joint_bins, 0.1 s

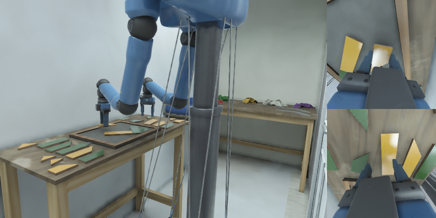R joints 16 6 107 0 -114 55, 443 -317 48, -1 1 -100, -94 -33 0, 62. L joints -23 17 92 0 -109 86, 499 37 48, 0 1 -100, 89 -45 0, 49. Torso joints 746. Base. Camera -517 992 388, 53 -83 -18, -84 -54 2

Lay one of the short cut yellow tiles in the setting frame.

135 137 116 128 131 129 168 115 130 124 128 128 132 107 128 128 128 128
